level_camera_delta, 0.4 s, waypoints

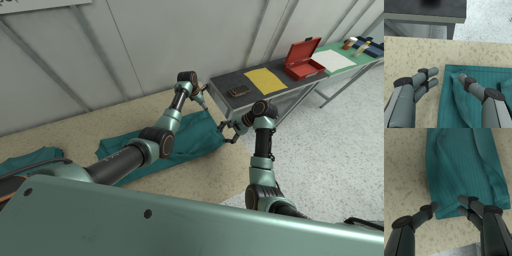R 156 603 341, -52 86 3, -33 -23 92, 35, tips 0 -27 145, 12 26 146, -12 26 146. L 69 604 543, 38 91 17, 40 0 -92, 36, tips 0 27 145, 12 -25 146, -12 -26 146. Base. Head 9 57. Camera 674, 0 84 54, 100 0 0

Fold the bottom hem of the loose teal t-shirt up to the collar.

R507545488499499491499t500500500i500500500m500500500 L504542497500500501501t500500500i500500500m500500500 B500500500
